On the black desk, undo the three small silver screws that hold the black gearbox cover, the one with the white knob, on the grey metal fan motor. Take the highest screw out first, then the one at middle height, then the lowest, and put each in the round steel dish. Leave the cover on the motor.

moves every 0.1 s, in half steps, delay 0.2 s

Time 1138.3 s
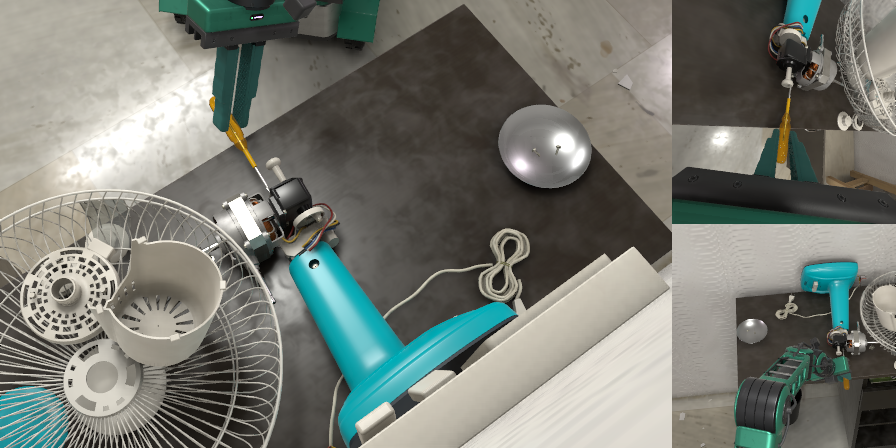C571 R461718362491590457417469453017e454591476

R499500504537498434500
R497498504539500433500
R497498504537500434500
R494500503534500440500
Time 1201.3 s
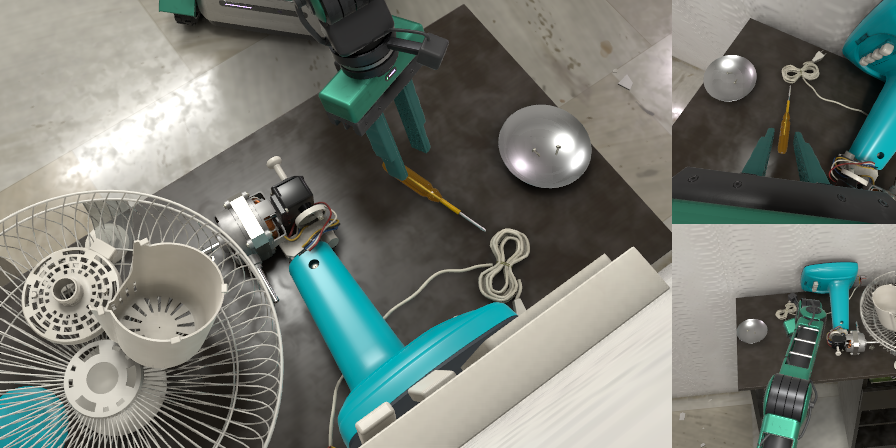C571 R518710347531592476439500421036e461612459

R499492504
hold
hold
hold
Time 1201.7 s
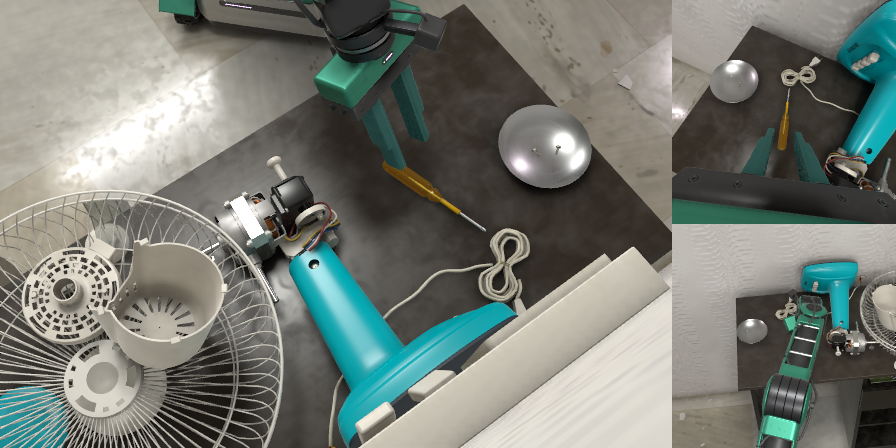C571 R517707347531592475439499421036e461610460

hold
hold
R483496508503504492474
R464496515506508483500
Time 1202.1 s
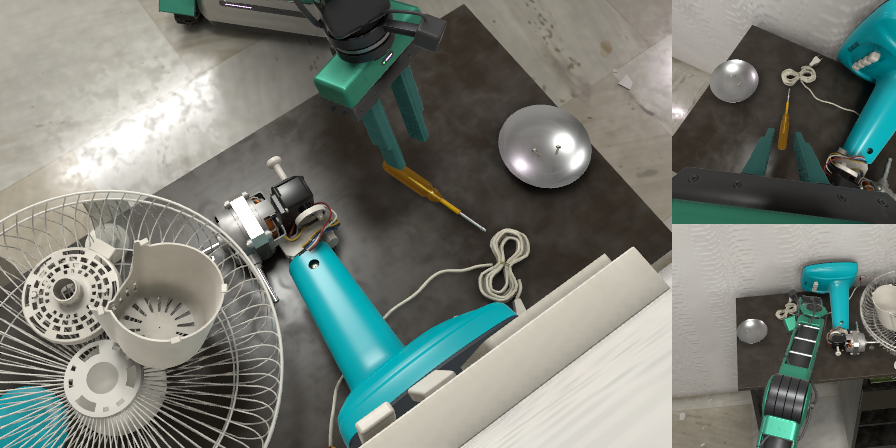C571 R517707347531592475439499421036e461610460

R430496523512516471500
R413496531515520460500
R395494531519524450500e350526478
R391496530521528444500
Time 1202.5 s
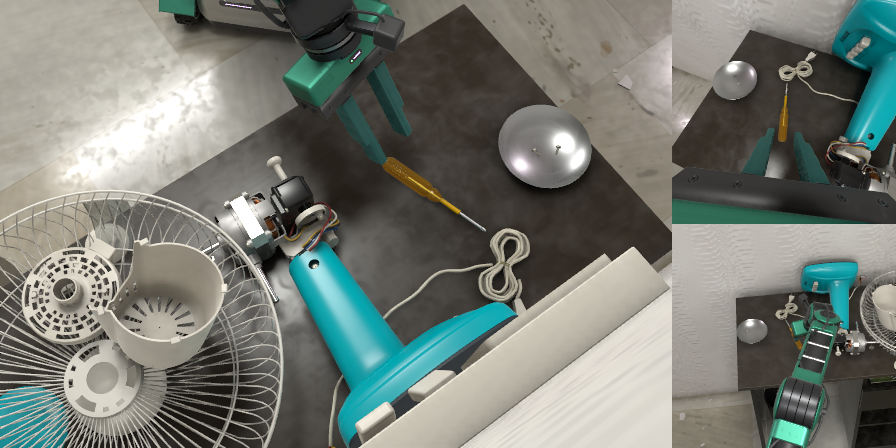C571 R510707350540589477434510425036e450608460

R392498524524530441500
R389502514525530437500
R400510493522530438500
R417518473520528442500
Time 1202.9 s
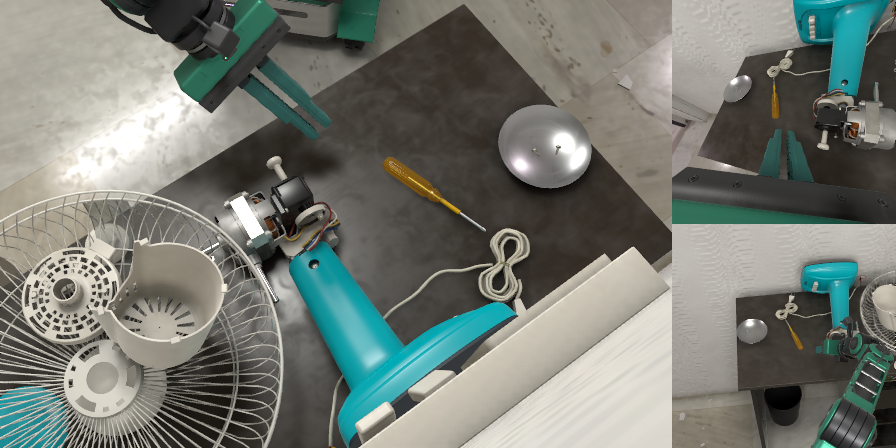C571 R488707355566572478431545443010e418609461

R445526456517522450500
R455534446516520456500
R484530453512516467500
R504526466507512479500
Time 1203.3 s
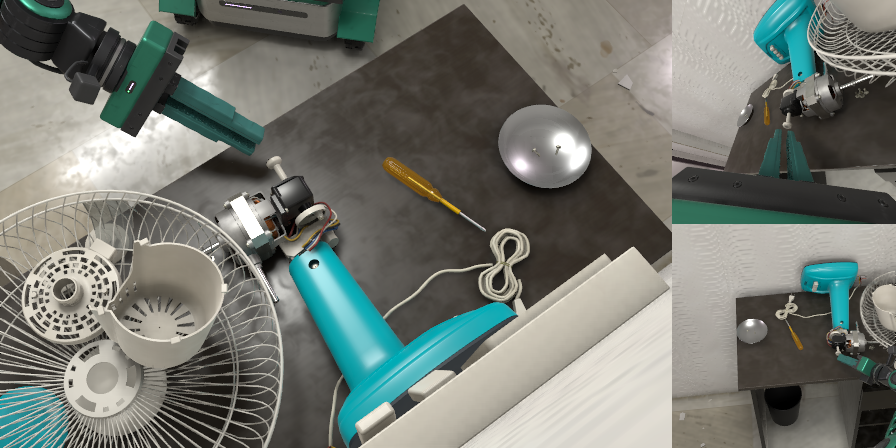C571 R469712348586543471449580468010e387638456

R527514481
R530512488
R529504496
R516500498
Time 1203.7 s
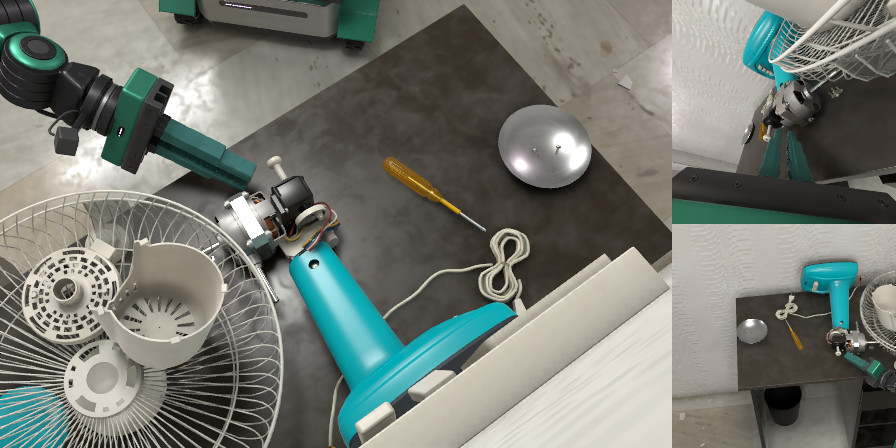C571 R469717341588533467458587475010e386648453

R508496501
hold
hold
R506498501
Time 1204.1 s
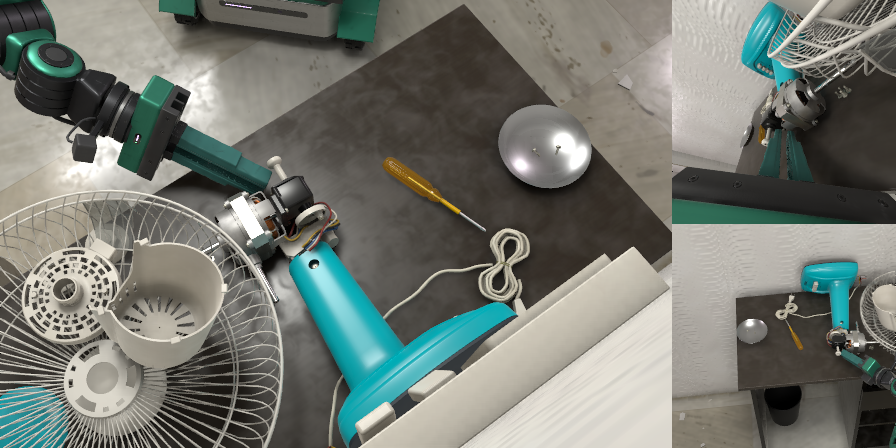C571 R474718340588533466458587475010e388649452

R510500499
R514502498
R514500498
R512500498
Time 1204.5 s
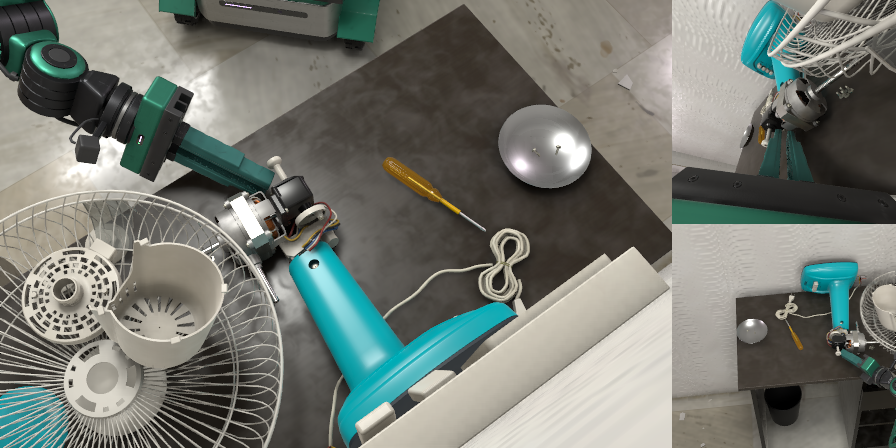C571 R475718340588533466458587475010e389649451

R508498499
hold
hold
R499498504500500500490
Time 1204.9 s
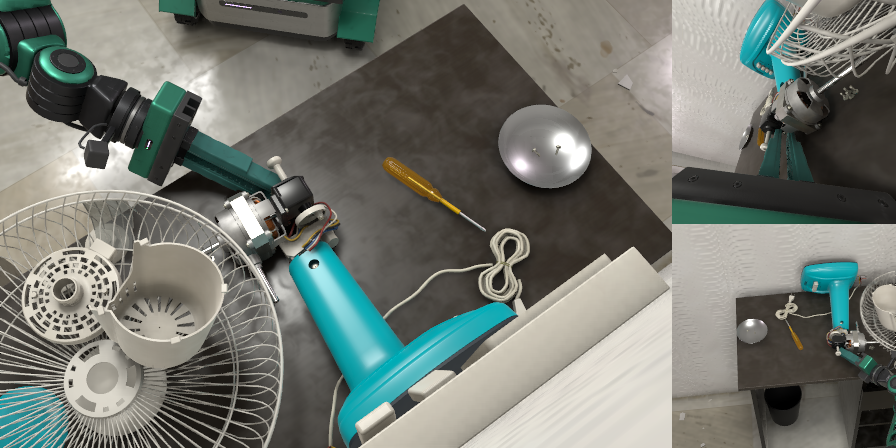C571 R477719339588533466458587475010e391650450

hold
hold
R502496502
hold
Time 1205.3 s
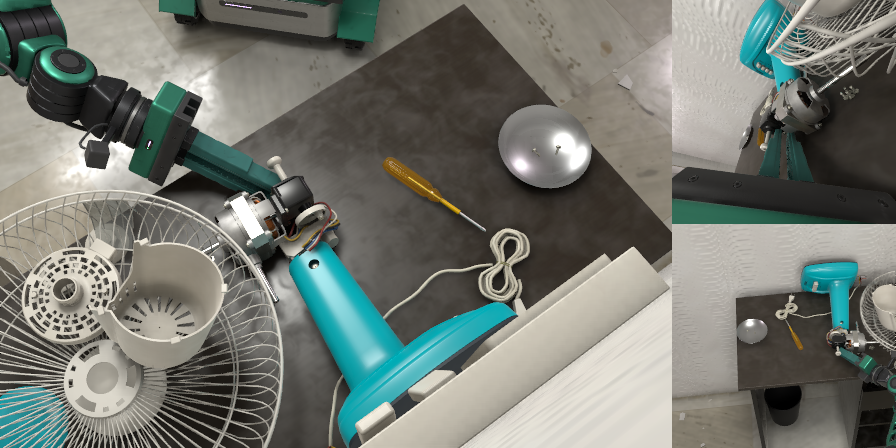C571 R477719339588533466458587475010e391651450

hold
hold
hold
R502496502497500504500
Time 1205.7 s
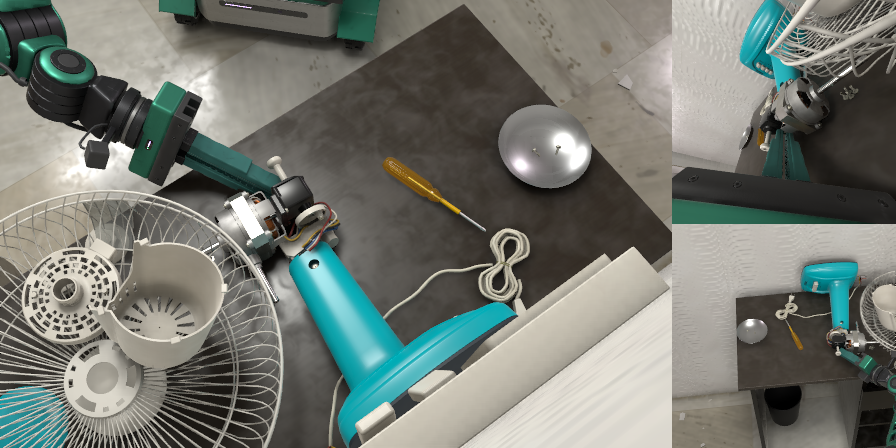C571 R477719339588533466458587475005e391651450

R502498502495500507500
R502498502492500513500
R500498502490500517500
R500498502487500521500
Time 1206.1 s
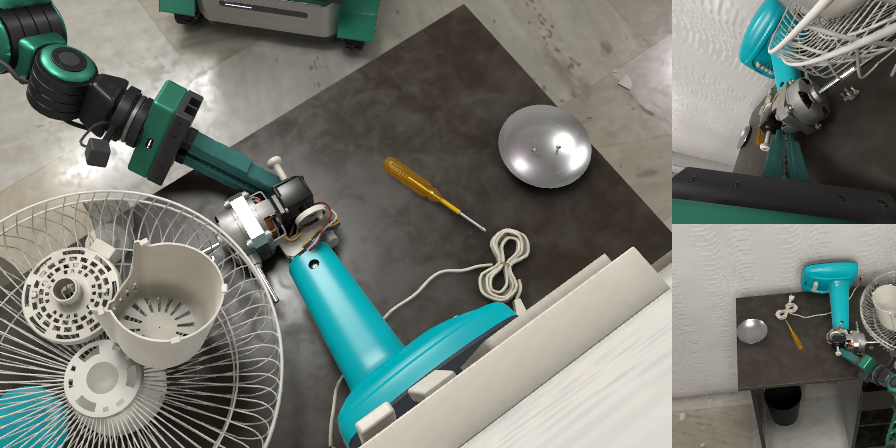C571 R477719339587535466456586473005e391649450

R499498504487500521500
R499498504489500521500
R499498504489500521500
R499498504487500521500
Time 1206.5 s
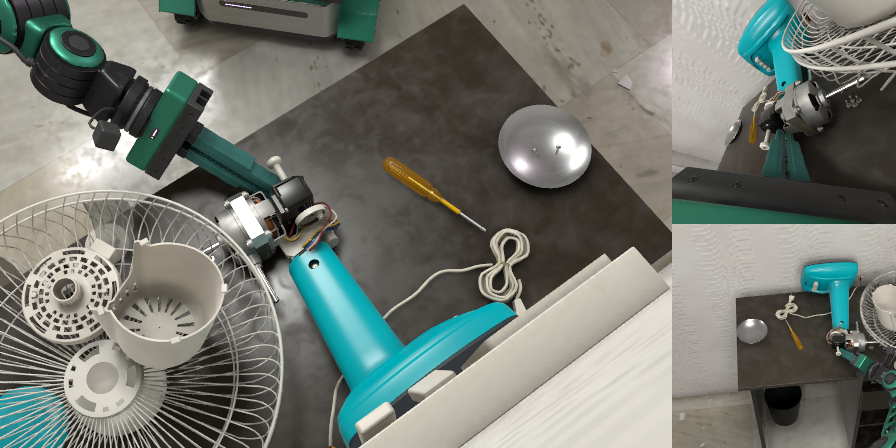C571 R476719339581544462443575466005e397636452

R497498506487500521500
R499498504489500519500
R499498504492500517500
R499498504492500513500
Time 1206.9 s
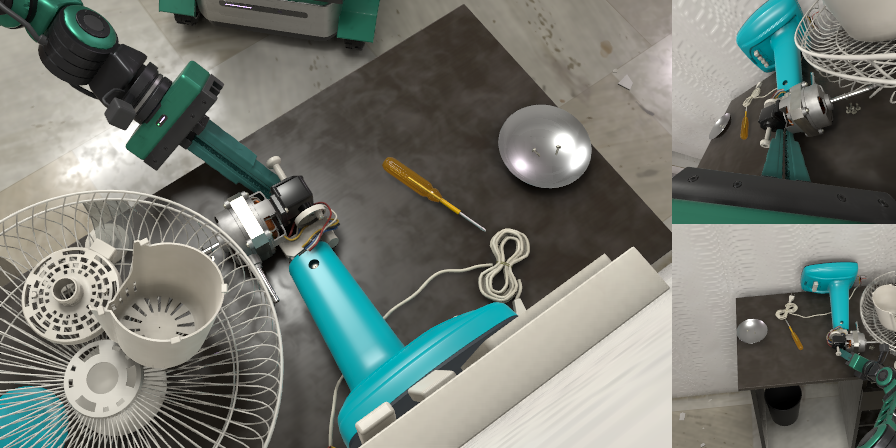C571 R476719339574552457433563460005e403627454

R497496504495500509500
R499498504497500506500
hold
hold
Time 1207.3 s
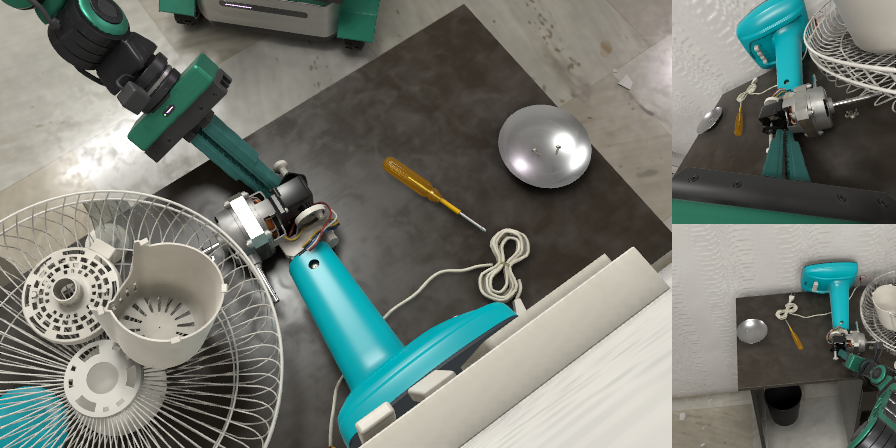C571 R476719339570556455428555457005e406623455

hold
hold
hold
R499498504
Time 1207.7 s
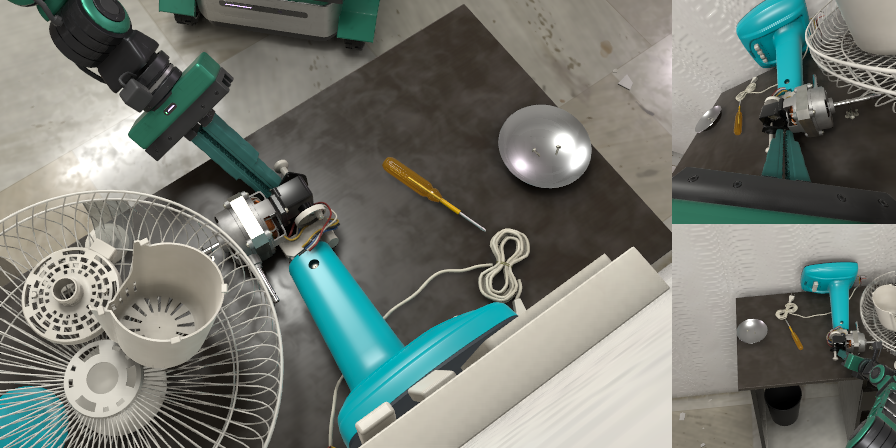C571 R476720340569556455428554457005e406622455

R497500506
R497500508
R497500508
R497500508
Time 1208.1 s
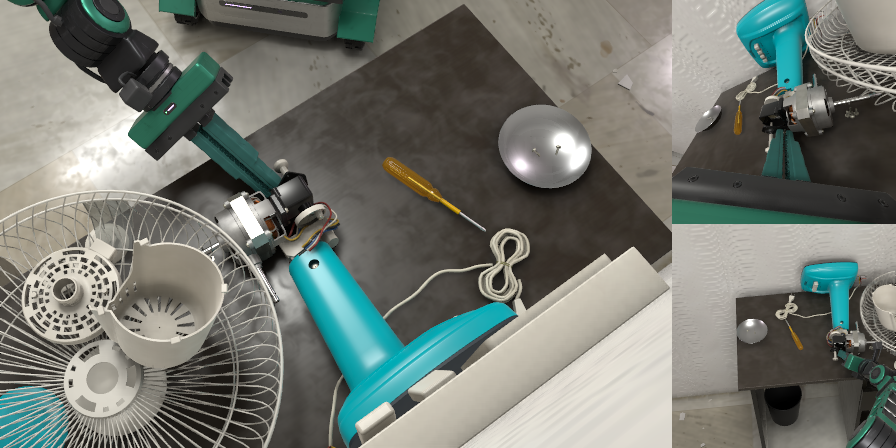C571 R476720340569556455428554457005e406622455

R497502508
R497500508
R497500508
hold
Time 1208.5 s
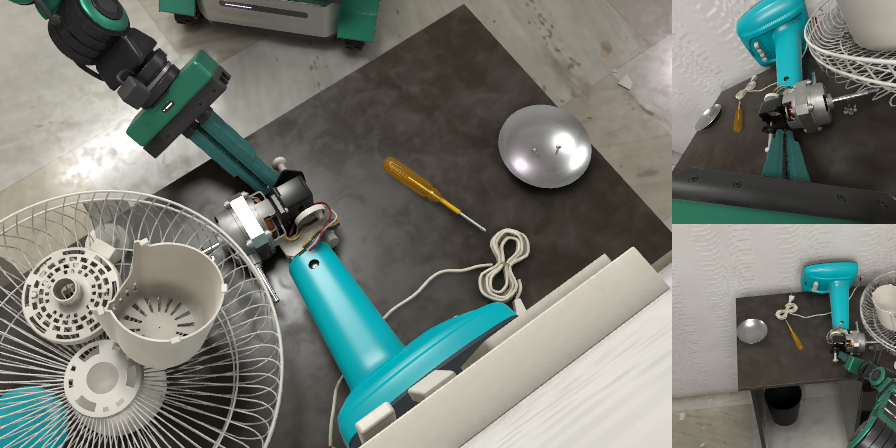C571 R475721341569556455428554457005e406622456

hold
hold
hold
hold
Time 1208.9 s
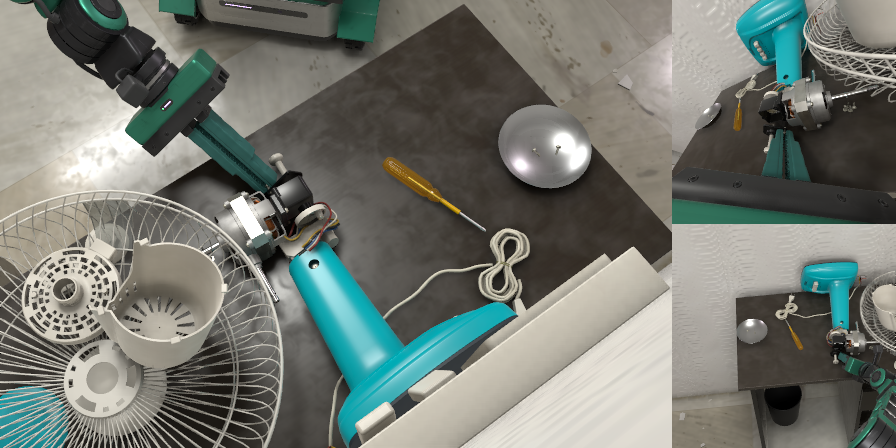C571 R474721342569556455428554457005e405622456

hold
R499498504
hold
R497496506
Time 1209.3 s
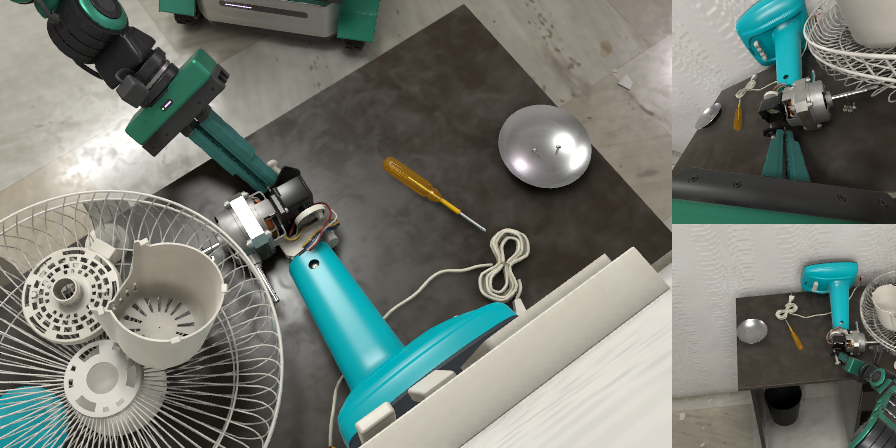C571 R474721342569556455428554457005e405622456

R495496505
R495496505
R495496505
R494494503
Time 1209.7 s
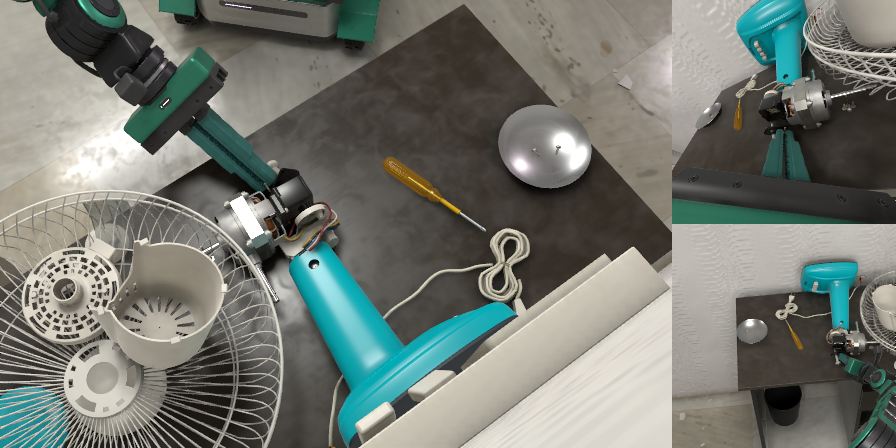C571 R473721342569556455428554457005e405621456

R492494503
R492492503
R492490503
R492488501
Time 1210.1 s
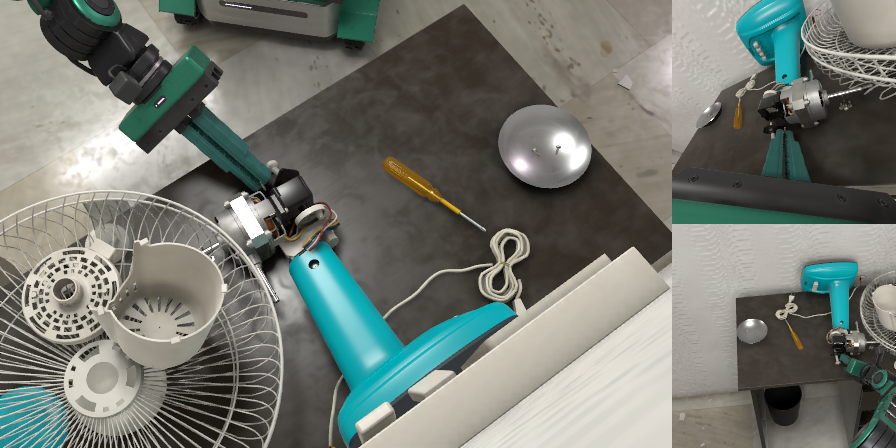C571 R472720343569556455428554457005e404621457

R494488501
R496492501
hold
hold
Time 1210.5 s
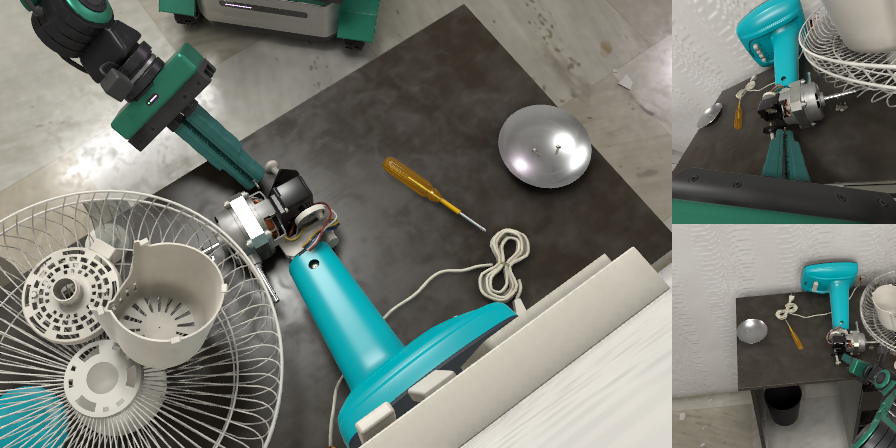C571 R470719342569556455428554457005e403620458

hold
R497488506
R495478509500500502500
R498458518501498508500
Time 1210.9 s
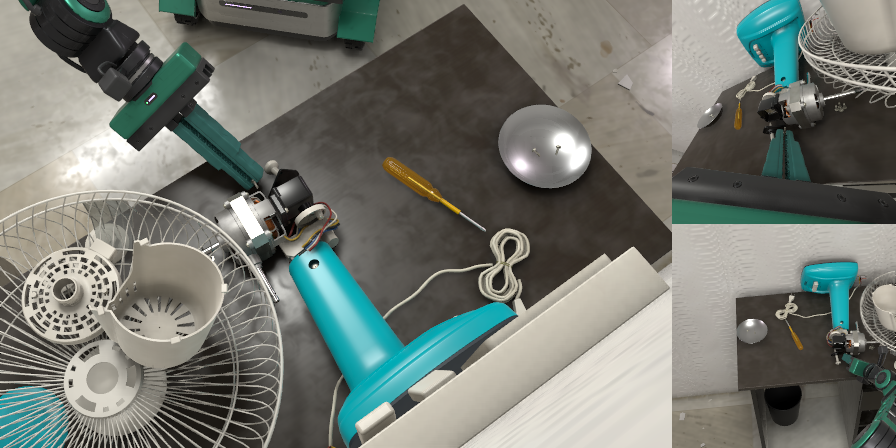C571 R470719342569556455428554457005e403620458

R511446526504496515500
R540440534507494523500
R571452540508492531500
R601468546509490538500
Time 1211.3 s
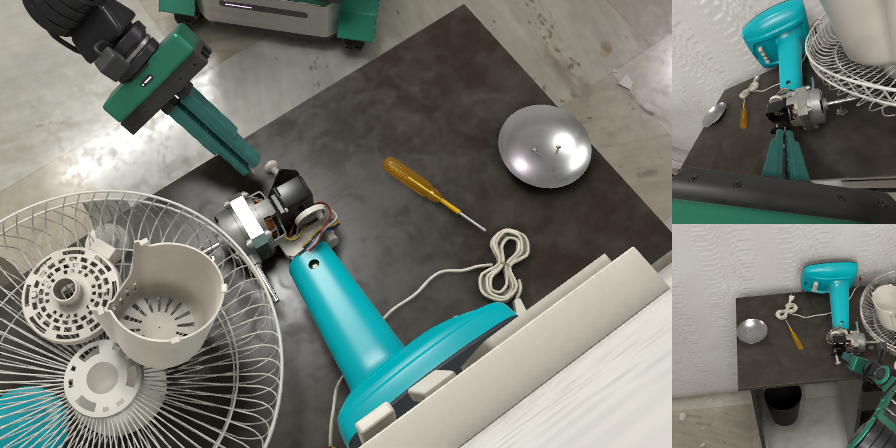C571 R471710346566562457425549456005e409608463

R617482548509492540500
R629492545509492538500
R632496540507492535500
R634504528508494531500
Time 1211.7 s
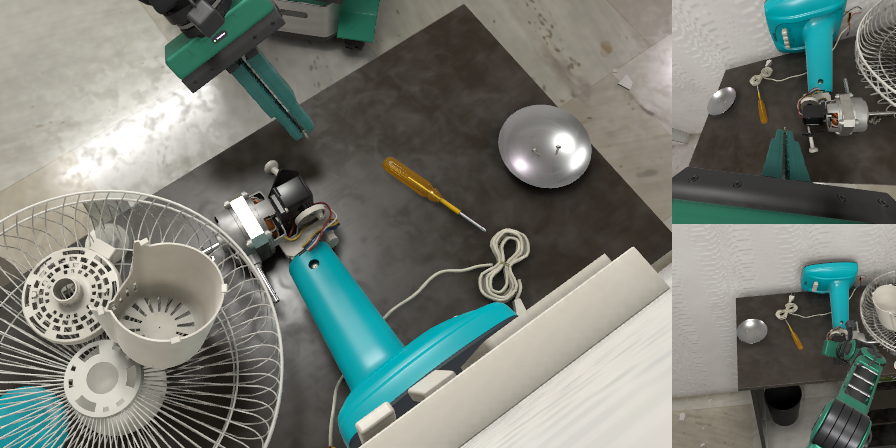C571 R489704354553577464418534454005e427598468

R637508518507494527500
R638512508505494523500
R637512504503496523500
R639514502503496521500
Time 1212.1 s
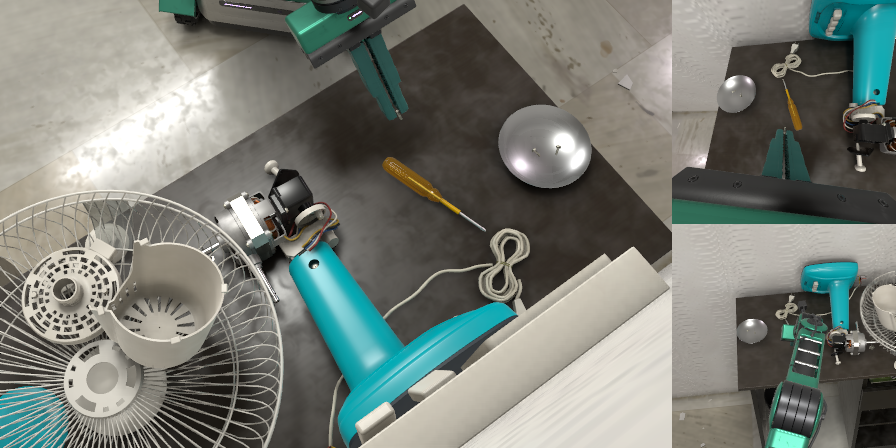C571 R517705360536589472415518451005e453598468

R637516502503496521500
R625520502503496521500
R606526504502496516500
R574536504501496510500
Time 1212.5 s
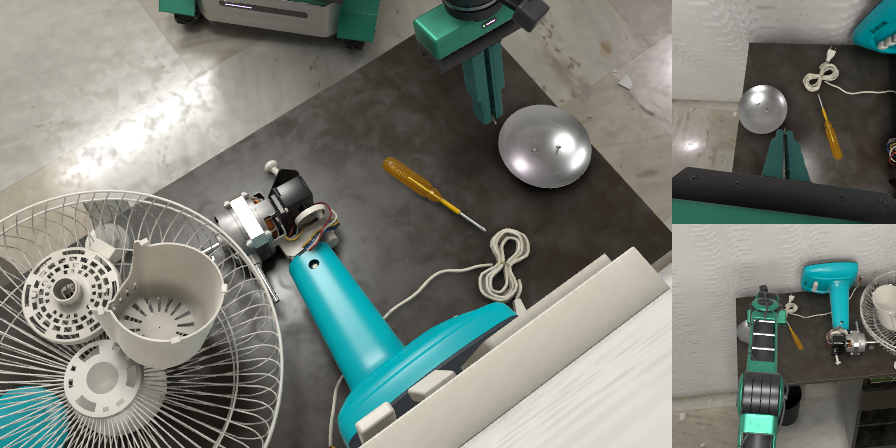C571 R546708360522595476415507448005e480613465

R540548503499498506500
R514546504500500502500
R505542505
R498524502
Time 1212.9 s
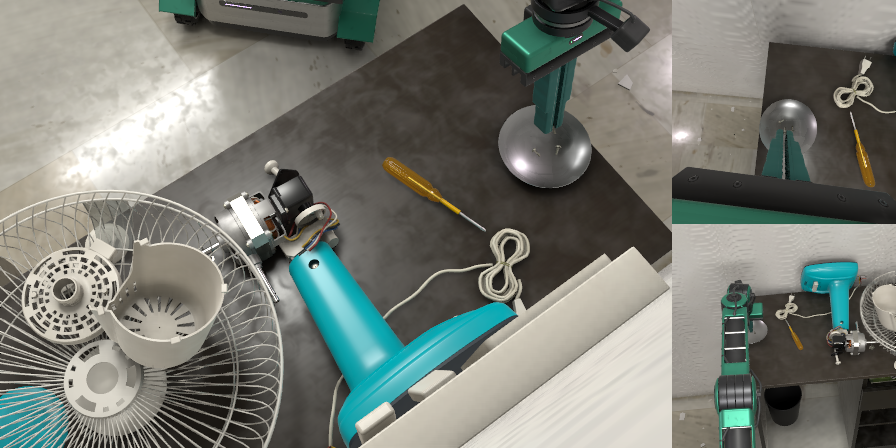C571 R564717361514597478416500446005e499633463

R498512502
R497504504
hold
hold
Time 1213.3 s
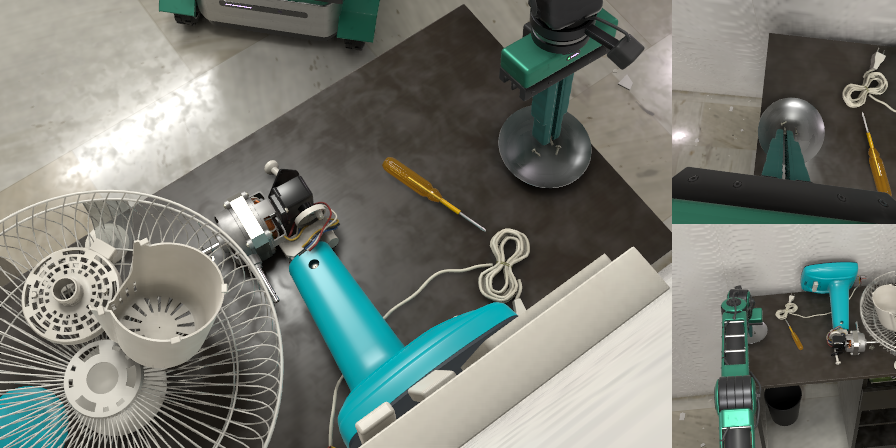C571 R564722360514597478416500446005e499635463

hold
hold
hold
hold
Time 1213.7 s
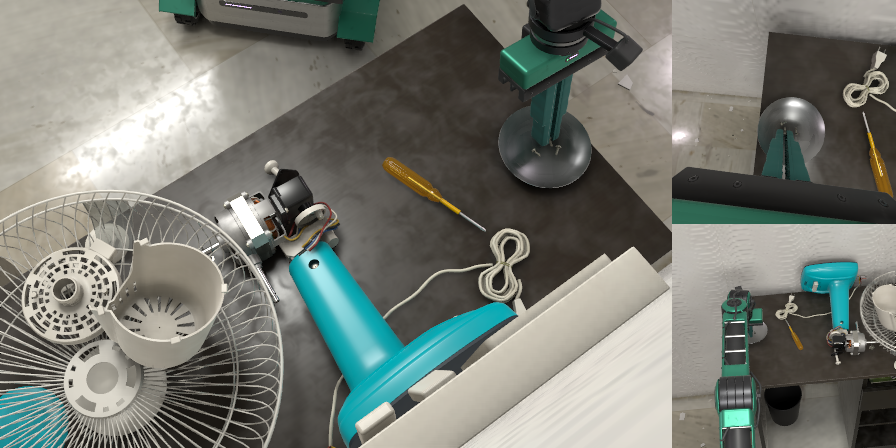C571 R564723360514597478416500446005e498635462

hold
R497498506500500500511
hold
hold
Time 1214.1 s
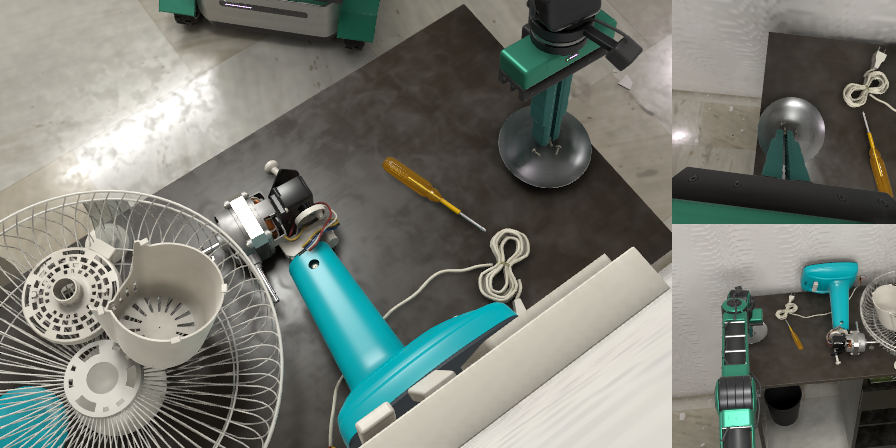C571 R564723360514597478416500446005e498635462

hold
R499498504
hold
hold
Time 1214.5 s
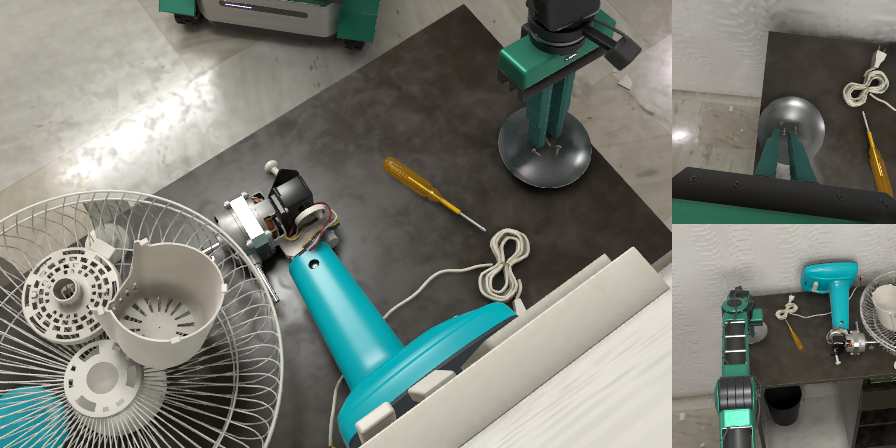C571 R563723361514597478416500446016e498634462

hold
R499490504
R499478504
R497460504
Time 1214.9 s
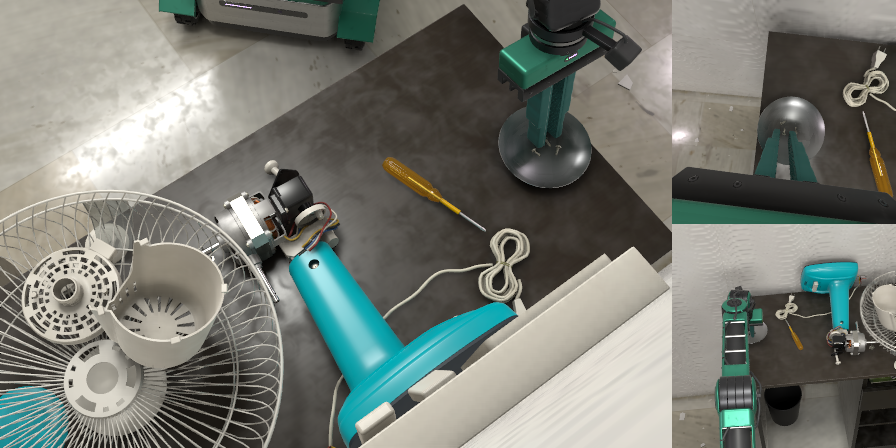C571 R563723360514597478416500446016e498634463

R492450503498498500520
R474448497496494497500
R453458492496490497500
R428466482497486496500
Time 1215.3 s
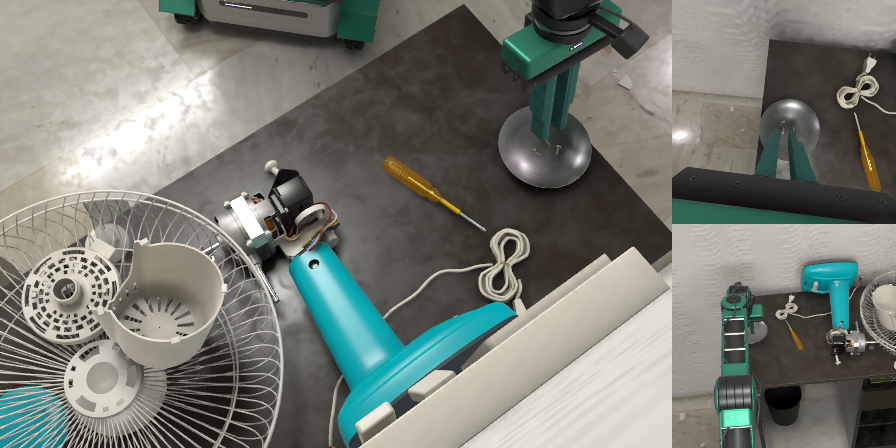C571 R562714360514596477416500445016e496629464

R412474478495480495500
R399480473493478495500
R400480475493478493500
R396482474493478493500
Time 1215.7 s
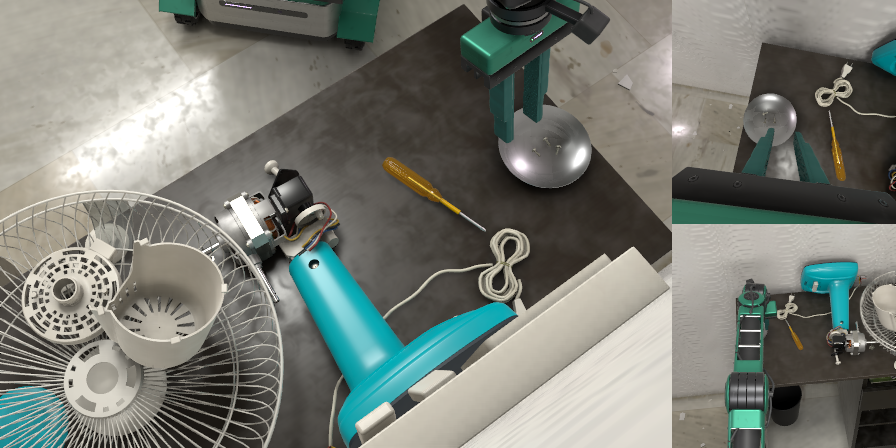C571 R546708355520595476423500436036e481617463

R404484477493480493500
R416492481495482495500
R432498483495486495500
R457506492496490497500
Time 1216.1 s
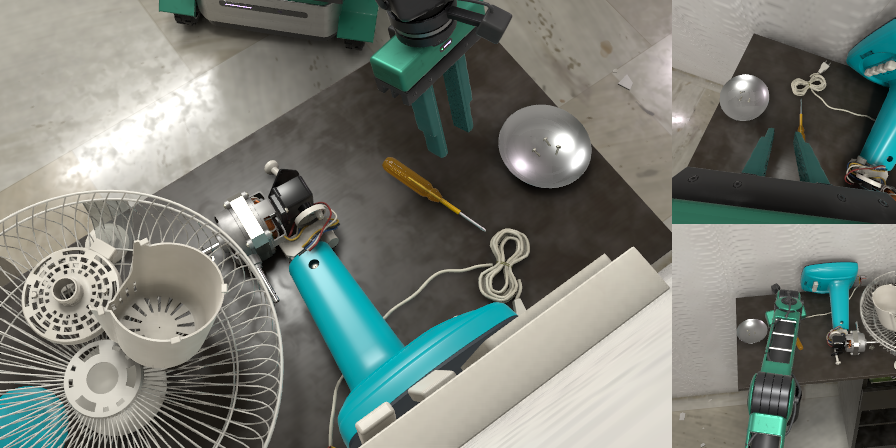C571 R528706350527593475433499426036e468611462

R478506497
R494504501500498500500
R496502501
hold
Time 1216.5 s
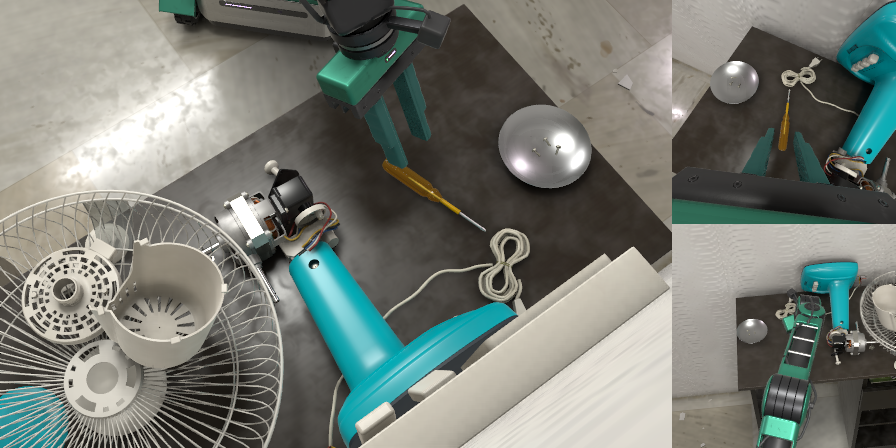C571 R517707347531592474439499421036e461610460

hold
R489498509496502497530
R472498514491504493500
R447494523484506486500
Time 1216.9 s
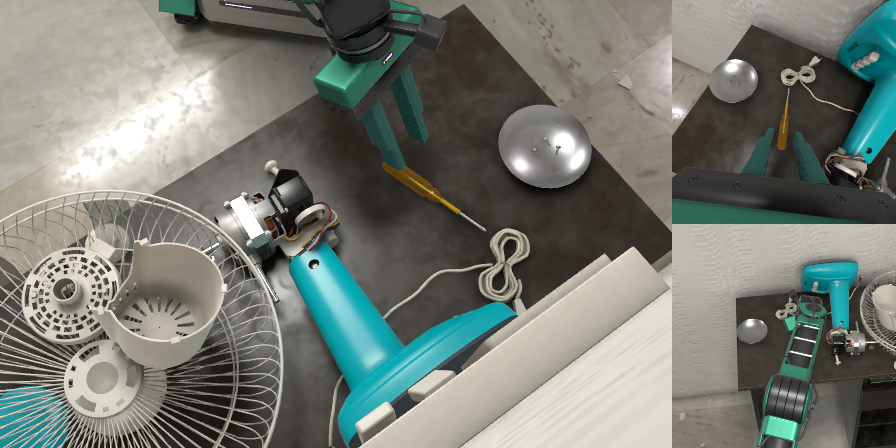C571 R517707347531591474439499421036e460609461

R431496533480508481500
R416496539477510477500
R410496543475510477500
R409498534475510477500
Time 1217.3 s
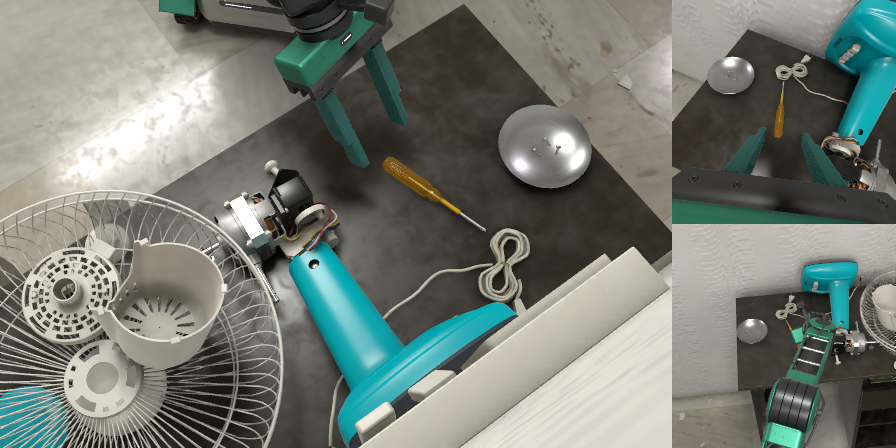C571 R505707352539584462435496424066e448596470

R420504522477508477500
R429516501479508479500
R440524484482508484500
R449530471484506486500
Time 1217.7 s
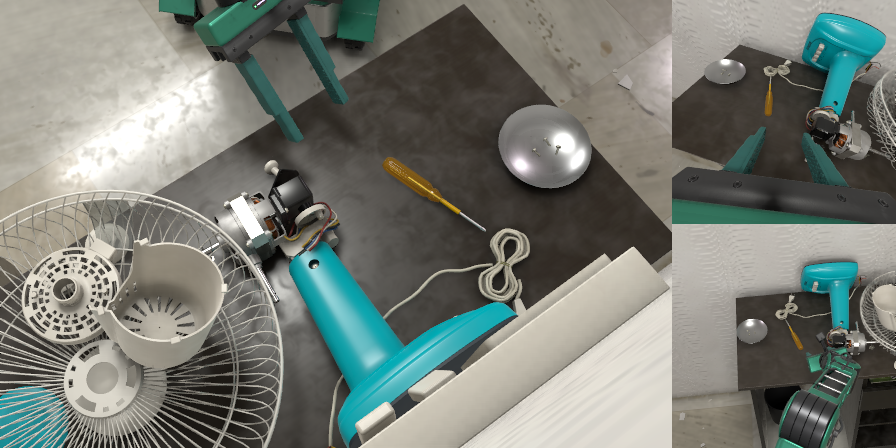C571 R486708358549568445428495430066e434592474

R456528468486506486500
R469522476489504490500
R482512485493502495500
R491504493
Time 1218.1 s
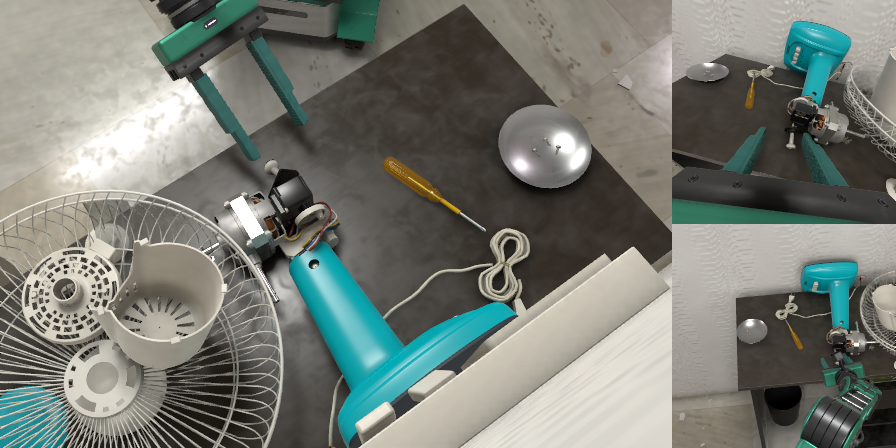C571 R477713352552557436425495434066e427598468

R498498498498500498500
R502496502
hold
hold
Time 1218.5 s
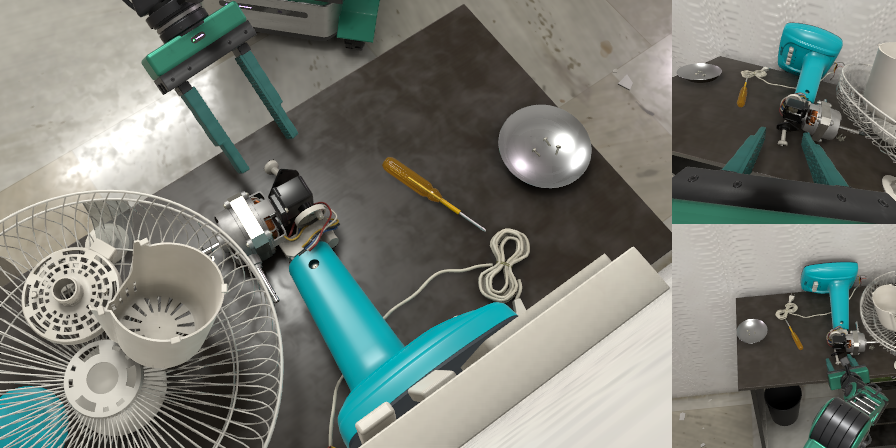C571 R474715350553553434424495435066e424601465

hold
hold
R502496500
hold
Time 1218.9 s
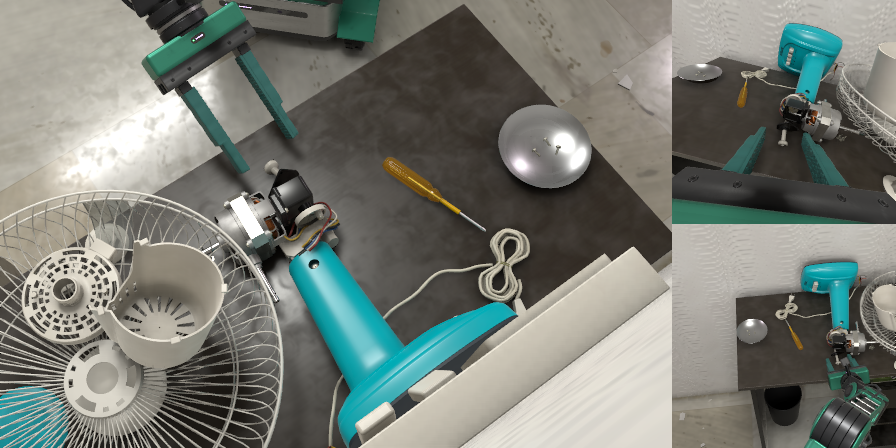C571 R474715350553553434424495435066e424601465

hold
hold
R502502500500500500468
R502506498502500498500
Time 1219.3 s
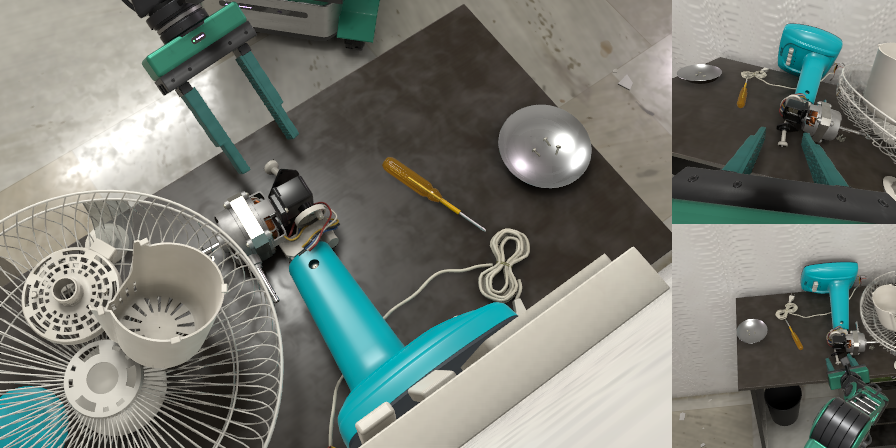C571 R474715350553553434424495435066e425601465

R503512494503498496500
R503514492503498496500
R505518493503498496500
R504516497
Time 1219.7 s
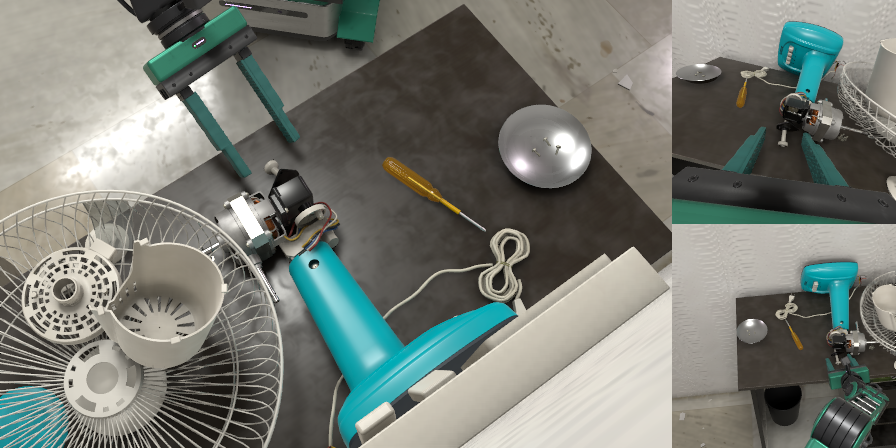C571 R475717349554553435425497434066e424603464

R502514498500500498500
R502508498
R502506500
R502504500
